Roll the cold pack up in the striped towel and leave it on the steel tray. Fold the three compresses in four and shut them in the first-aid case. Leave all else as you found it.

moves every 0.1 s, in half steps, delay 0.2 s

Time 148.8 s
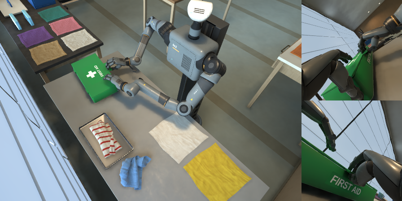C552 R429752517421557479445418484006t513538621i525558623m506561623r486559620e511710607 L439755482449578537562563453096t516513621i529394623m506393625r482393621e559736418

hold
hold
Lt507493502
L499504509
R504498489 L503502506
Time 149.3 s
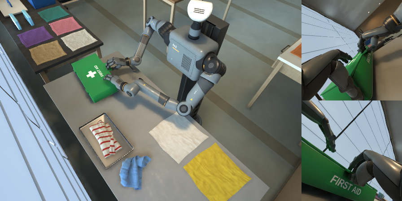C552 R429752517421557479445418484005t513538621i525558623m506561623r486559620e511710607 L439755482449578537562563453096t517515621i529394623m506393625r482393621e559736418

R504502489 L506502501
R504504489 L507500500t507495501
R502506489 L506500497
R502508489 L507498495
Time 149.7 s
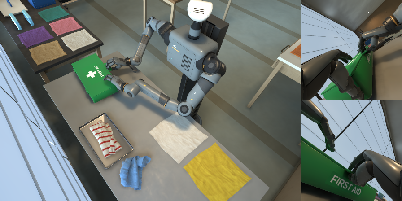C552 R429752517421557478445418484005t513538621i525558623m506561623r486559620e511711607 L440756481449577537562563453096t518512621i529394623m506393625r482393621e561736417

R500508493 L507496495t505496501
R500508496 L506494494t503496501
R499510497 L505494491
R499510497 L506496490t500496501
